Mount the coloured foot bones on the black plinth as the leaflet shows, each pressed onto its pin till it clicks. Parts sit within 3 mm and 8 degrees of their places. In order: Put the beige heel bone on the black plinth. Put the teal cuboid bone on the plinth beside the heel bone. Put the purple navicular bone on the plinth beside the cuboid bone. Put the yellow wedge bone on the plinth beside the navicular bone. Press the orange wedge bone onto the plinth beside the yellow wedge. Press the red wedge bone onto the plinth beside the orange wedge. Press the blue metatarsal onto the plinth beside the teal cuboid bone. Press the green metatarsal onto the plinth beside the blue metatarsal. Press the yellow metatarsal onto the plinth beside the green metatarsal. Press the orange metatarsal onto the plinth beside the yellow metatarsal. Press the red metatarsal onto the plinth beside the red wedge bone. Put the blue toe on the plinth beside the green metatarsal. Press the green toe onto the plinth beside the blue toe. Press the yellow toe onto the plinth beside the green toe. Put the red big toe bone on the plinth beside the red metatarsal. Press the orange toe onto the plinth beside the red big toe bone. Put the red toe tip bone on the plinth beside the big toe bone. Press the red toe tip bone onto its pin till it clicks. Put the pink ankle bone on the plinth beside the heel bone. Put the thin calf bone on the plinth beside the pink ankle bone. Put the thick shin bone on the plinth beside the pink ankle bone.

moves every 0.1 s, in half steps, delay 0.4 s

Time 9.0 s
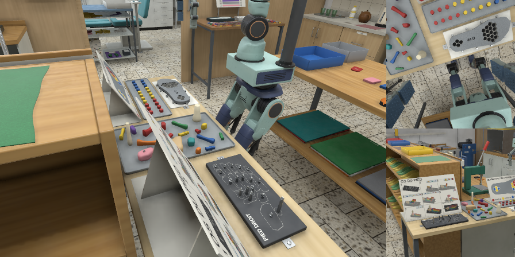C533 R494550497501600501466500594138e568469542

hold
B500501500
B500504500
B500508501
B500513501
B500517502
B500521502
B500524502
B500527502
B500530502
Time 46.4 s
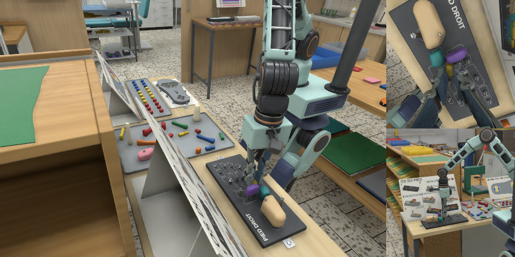C533 R541620365500600501402500478014e554496432

R500510500
R500498500
R500494500
hold
hold
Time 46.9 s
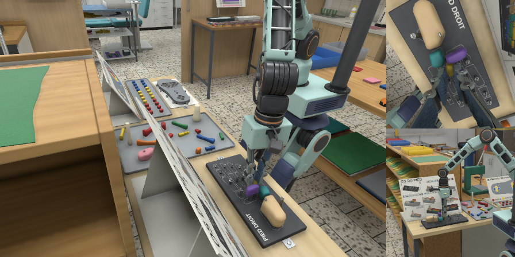C533 R541620365500600500402500478014e553496432

R500500500
hold
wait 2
R501500502500500500510
R501500502500500500505
hold
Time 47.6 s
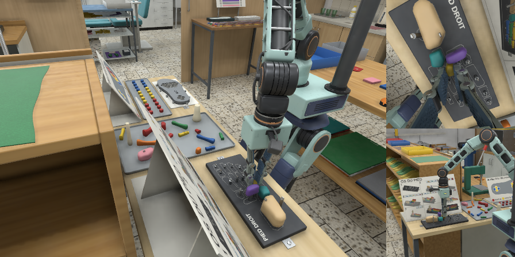C533 R541620365500600501402500478014e554496432

R500500500
hold
hold
hold
hold
R498492501
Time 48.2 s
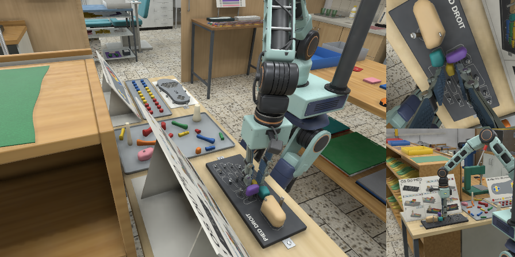C533 R541620365500600501402500478024e554496432

R495472503500502500500
R485460513500510500500
R461464541500526500500
R442478563500542500507
R434492575500552500500
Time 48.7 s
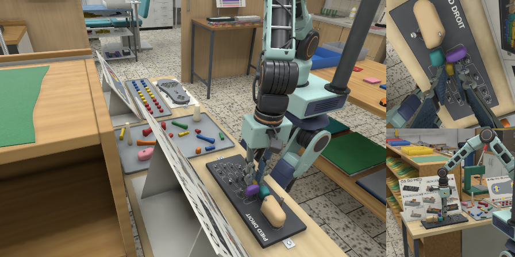C533 R541619365500600501402500478019e554495432

R435504579502556499500
R436510581500558500500
R438514581500556500500
R439516583500554500500
R442520580500550500500
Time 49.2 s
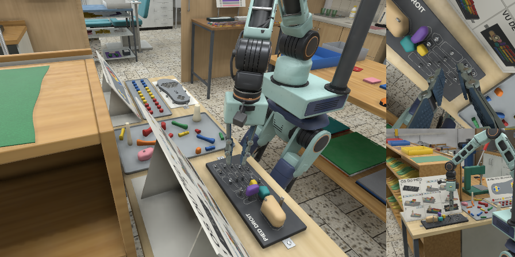C533 R528613379500600501401500512026e555489442

R445522573500542500500
R454522561503532501500
R470520540503520501500
R484518521500510500500
R493510508500504500500
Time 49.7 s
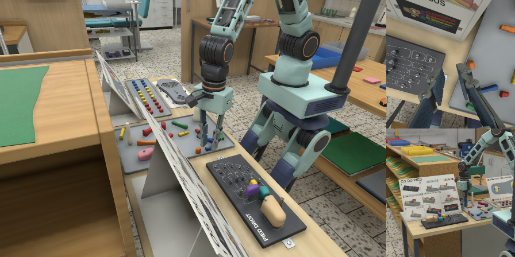C533 R512617401501600500419501559026e553487450

hold
hold
hold
R500512500
R502526499
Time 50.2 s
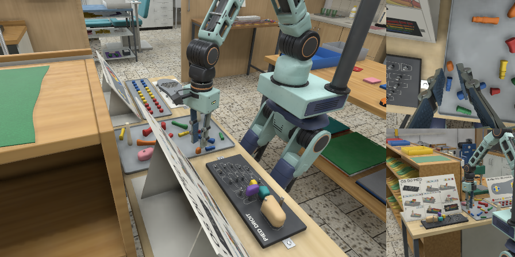C533 R506621409501600500428501570026e549488452

R502528499
R500520500
R500510500
R500504500
hold
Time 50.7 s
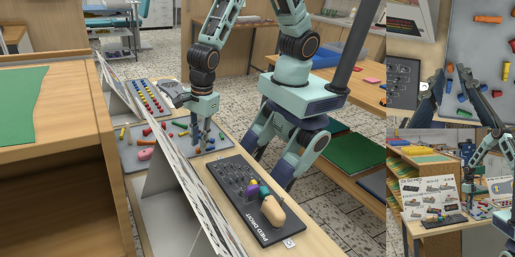C533 R507625409501600501428500569026e548489451

R500500500501500502482
hold
R500500500500500500500
hold
hold
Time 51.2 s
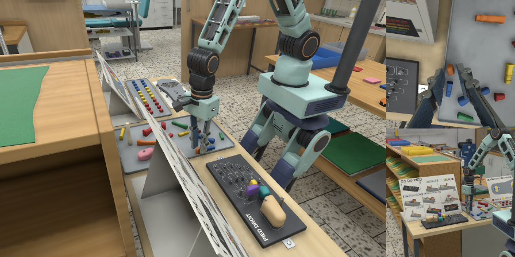C533 R506627409501600501428500569026e547491450

hold
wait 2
R502482496
R509462488500494500500
R525452463500480500500
R540454438500466500500
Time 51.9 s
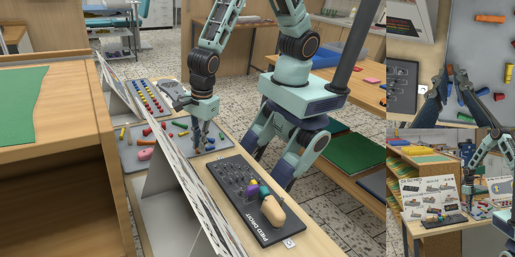C533 R506627409501600501428500569012e547491450

R552462422500456500500
R556468417500450500500
R555472415500448500500
R554474414500444500500
R557478414499444498500
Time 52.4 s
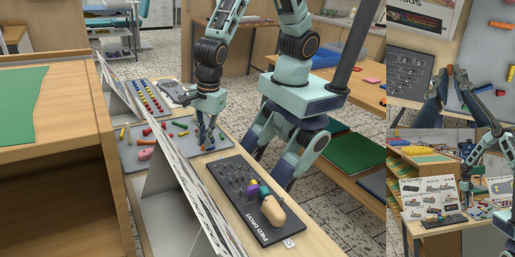C533 R511618401500600501419500559012e552487450

R558482416499444498500
R553488423500450500500
R546496432500458500500
R533508453499472498500
R520514470497484499500
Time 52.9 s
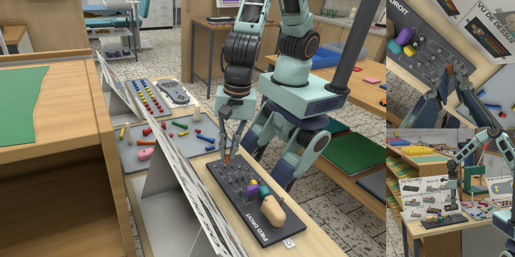C533 R526610378500600501401500512012e555488443

R509510488497492499500
R502502496
hold
hold
R498514501
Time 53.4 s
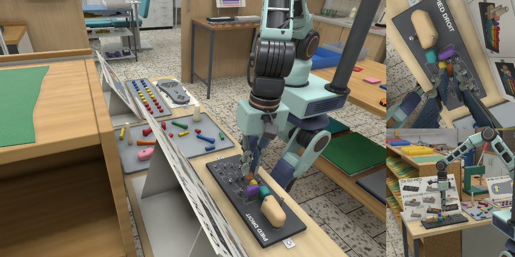C533 R537610363500600501402501479012e555493434

R498528501
R500530500e489514493
R500522500e490512494
R500516500
R500516500
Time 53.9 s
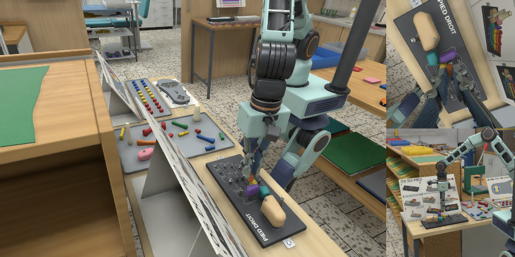C533 R537611362500600500403501478012e554494434

hold
hold
hold
R500500500500500500510
R500500500501500502505
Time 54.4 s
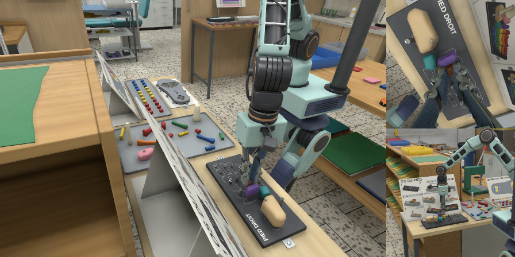C533 R537618362501600500403501478012e552497432

hold
hold
R499498503
R501490502
R500484500
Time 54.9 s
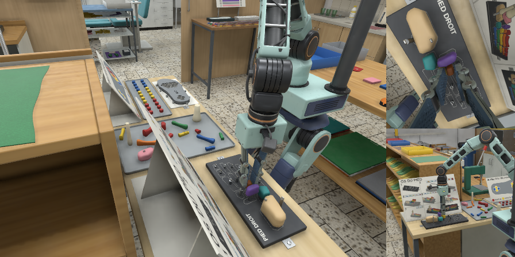C533 R537618362500600501403500478019e552497432

R500488500
R500494500
hold
hold
R499500498500500500483
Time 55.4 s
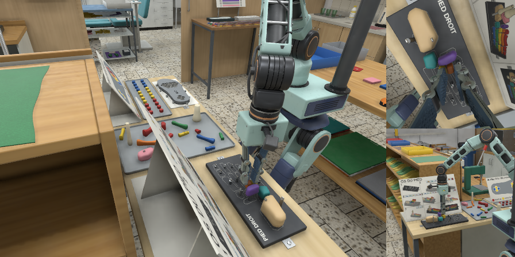C533 R537616362500600501403500478017e553496432

hold
hold
hold
R500502500
R500510500
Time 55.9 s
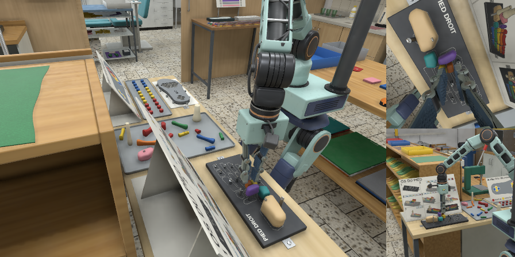C533 R537615362500600501403500478015e553496433

R500520500
R500526500
R501526502
R501528502
hold
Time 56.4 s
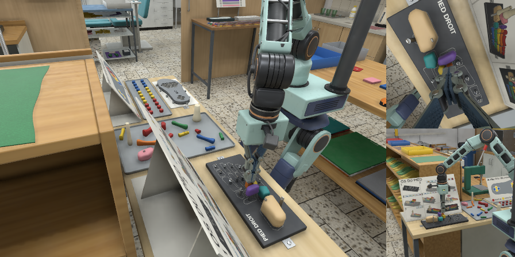C533 R537616362500600501403500478000e553496432

hold
R501506502
R499482503
R493442508
R482410522500500500530
R458416547
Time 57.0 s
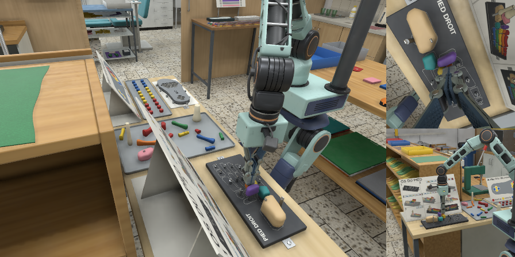C533 R537617362499600500403499478000e553497432

R438442573
R430468586
R426486591500502500500
R428504595501504502500
R430514595500504504500
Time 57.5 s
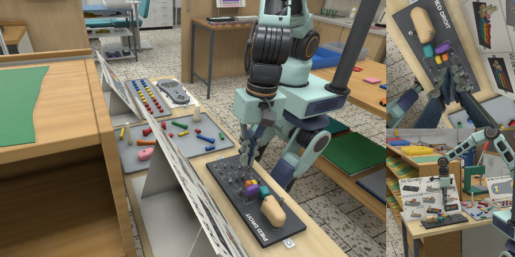C533 R532603367499600500403499478009e556489440

R432522594500506504500
R433528596500506504500
R433534596500506504500
R435534595500504507500
R435534592501504506500
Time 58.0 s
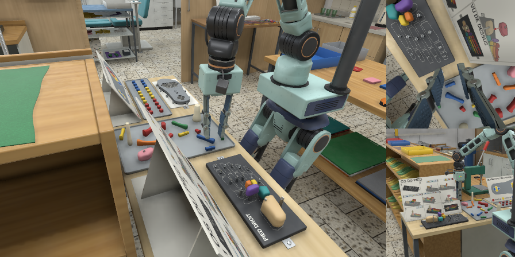C533 R513600392498600500402498480030e555484456

R434534591500506504500
R431534593500506504500e468516541
R432530590500504504500
R435528583500502504500
R441528571500502504500
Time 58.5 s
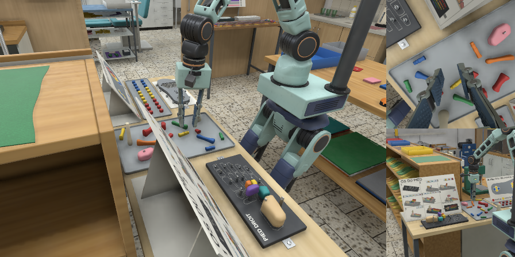C533 R496608418494600499401494484030e551484465

R459524549
R476520530
R490512510
R498504501
hold
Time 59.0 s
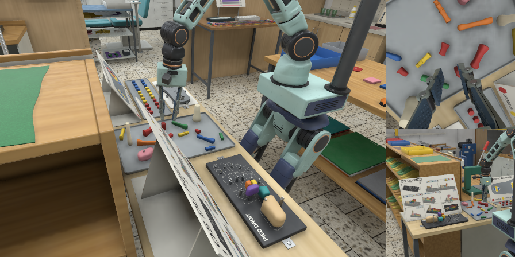C533 R478617441491600499401491488030e542489476

R500500500
R500502500
R499514498
R497526499
R497528499
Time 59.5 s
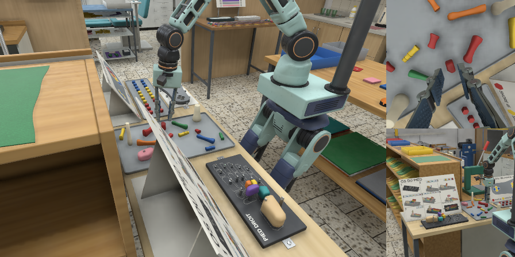C533 R475620445490600499401490488030e539491477

R498520501
R500510500
hold
hold
R500500500500500500480
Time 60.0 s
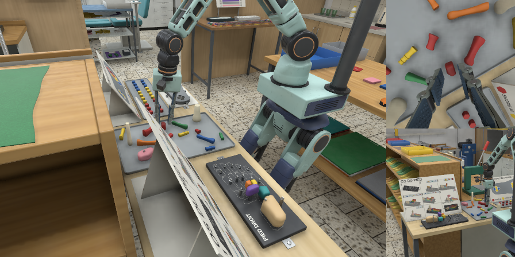C533 R474624445491600499401491488030e537494476

hold
hold
hold
hold
hold
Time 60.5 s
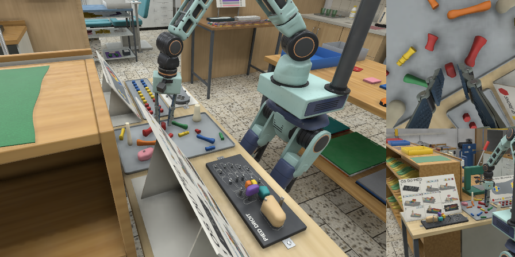C533 R474625445490600499401490488029e536494476

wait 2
R507486492500508500500
R516472479500520500500
R531468457500540500500
R544472440500560500500
R550474427500572500500
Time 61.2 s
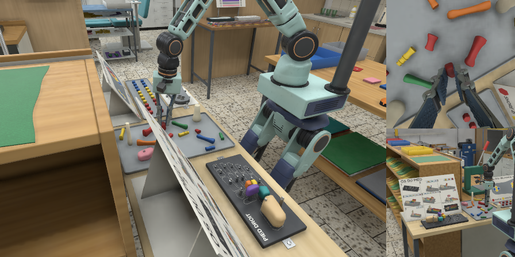C533 R474625445490600499401490488015e536494476

R552478426502576499500
R549482425502576499500
R548482424500578500500
R549484425500576500500
R549484425500576500500
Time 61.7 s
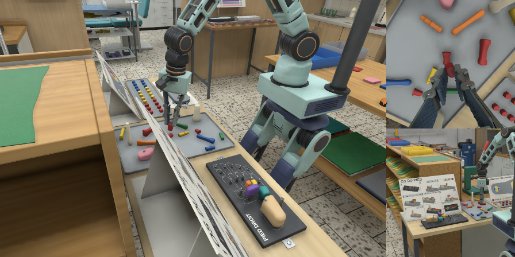C533 R483618432490599503405490531015e545488464

R550486423500578500500
R548486424500578500500
R547486425500578500500
R548486424498578501500
R550488423498576501500
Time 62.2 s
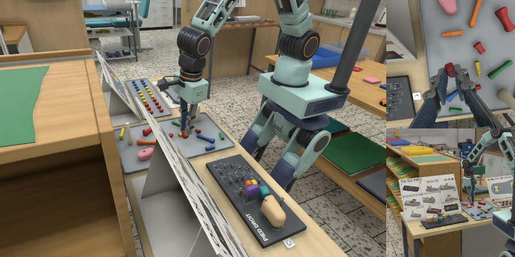C533 R497613412495599510449489586015e553487448

R551490424498578501500
R549490425500576500500
R551492424499576498500
R555494422497578499500
R554496425498576501500
